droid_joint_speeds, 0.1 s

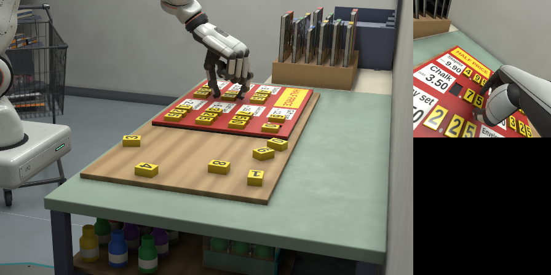R joints -36 11 107 -52 42 56, 599 305 907, 4 1 -100, 100 -4 4, 28, tips 21 32 177, 21 101 178, 9 63 99, -14 58 87, -31 57 80. Torso joints 396. Base. Camera 949 -1244 1319, -24 91 -33, 96 26 2

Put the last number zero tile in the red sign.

[0.01, -0.04, -0.03, 0.05, 0.06, -0.10, 0.79, 0.000, 0.000, 0.000, 0.000, 0.000, 0.000, 0.000, -0.005, 0.011, 0.000, 0.001, 0.015, 0.000, 0.000, 0.000, 0.000, 0.000, 0.000, 0.00]
